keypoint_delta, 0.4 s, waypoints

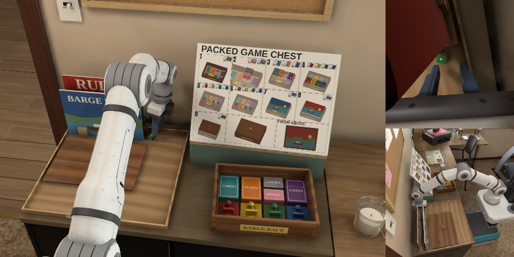R -126 958 1159, -14 99 -1, 33 6 94, 33. Base. Camera 1007, 0 64 77, 100 0 0

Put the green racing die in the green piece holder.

R502504481465493520459487522 B500500500
